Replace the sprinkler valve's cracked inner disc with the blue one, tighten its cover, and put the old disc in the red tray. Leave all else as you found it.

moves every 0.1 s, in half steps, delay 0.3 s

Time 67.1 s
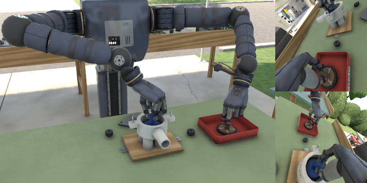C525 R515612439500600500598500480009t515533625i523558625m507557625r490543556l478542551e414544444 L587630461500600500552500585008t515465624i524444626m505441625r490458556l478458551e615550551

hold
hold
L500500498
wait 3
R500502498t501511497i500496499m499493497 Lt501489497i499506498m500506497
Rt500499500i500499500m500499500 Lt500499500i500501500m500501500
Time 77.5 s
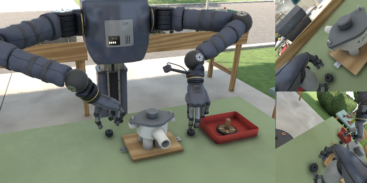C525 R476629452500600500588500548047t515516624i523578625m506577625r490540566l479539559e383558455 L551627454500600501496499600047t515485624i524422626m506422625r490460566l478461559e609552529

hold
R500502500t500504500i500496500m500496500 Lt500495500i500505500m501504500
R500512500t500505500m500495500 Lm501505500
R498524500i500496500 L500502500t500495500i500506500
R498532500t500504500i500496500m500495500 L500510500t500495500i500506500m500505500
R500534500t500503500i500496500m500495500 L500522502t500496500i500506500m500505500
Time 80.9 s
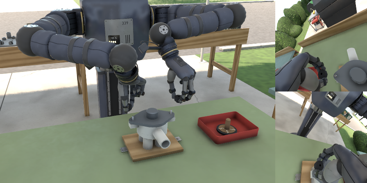C525 R496601436500600500514500599021t516527624i524564625m506562626r490542556l478541551e425550443 L536598446500600500427500568020t515471624i525437625m506435625r490457556l478458551e589541500

R500524500 L498522500500498500500
hold
R500500500500500500500
hold
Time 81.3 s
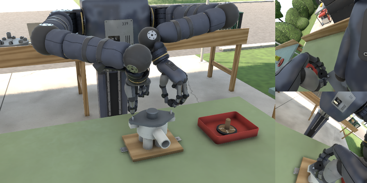C525 R499602433500600500498500600021t516527624i523564625m506562626r490543556l478542550e435550444 L531603444500600501418500557020t515472624i525437625m506435625r490457556l478458551e581540493

Li497516494
hold
R500506502 L500506498
R501512504 L500512498
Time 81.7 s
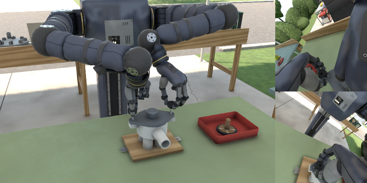C525 R499604433500600500498500600021t516527624i523564625m506562626r490543556l478542550e435551444 L531604444500600500417500556020t515472624i525437625m506435625r490457556l478458551e581540493

R500514502 L500516500
R500514500 L500516500
R500516502 L498516500
R500516500 L498514500
R500508500 L500508500
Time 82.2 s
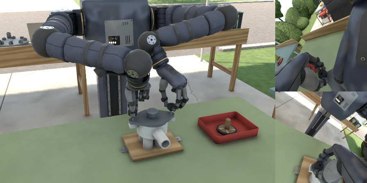C525 R499606434500600500498500600021t516527624i523564625m506562626r490543556l478542550e435552444 L531606444500600501418499557020t515472624i525438625m506436625r490457556l478458551e581542493

R500502500
hold
Rt501526491i498488495m499487494
R500502500500506500500t501529490i498486495m499486494 L500504500500506500500
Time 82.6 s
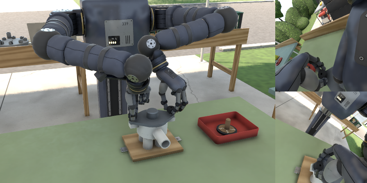C525 R499608434500600500498500600021t516527624i523563625m506562625r490543556l478542550e435554444 L531608444500600500417500556020t515472624i525438625m506436625r490457556l478458551e581543492

R500502500500534500500 L500504500500536500500
R500502500500568500500i498487496e437500496 L500504500500568500500e545486539
R500502500500592500500t503528490 L500504500500592500500
R500502500500604500500e399494502 L500504500500606500500
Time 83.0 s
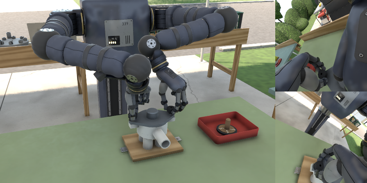C525 R499608434500600500503500600020t515527624i523563625m506562625r490543556l478542550e434554444 L531608444500600500421500561020t515472624i525438625m506436625r490457556l478458551e581543493

R500502498500608500500 L500504500502608502500
R500502498502604498500e409478515 L500504500500606502500e551498567
R500502500502592498500 L500504500500592500500e532486547
R500502500500578498500e456454513 L502504500500578500500
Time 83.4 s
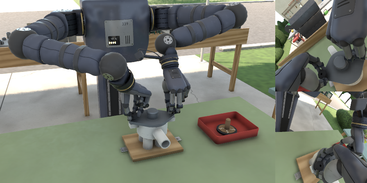C525 R499608434499600499567501575020t514527624i523563625m506562625r490543556l478542550e417553443 L531608444500600500479500598020t516472624i525438625m506436625r490457556l478458551e593541504

R500502500500570500500 L502504500500572502500
R500502500500566500500e484438513 L502504500500566502500
R500502500500562500500 L502504500500562502500
R498502502500560500500 L502504500500560502500e499516494
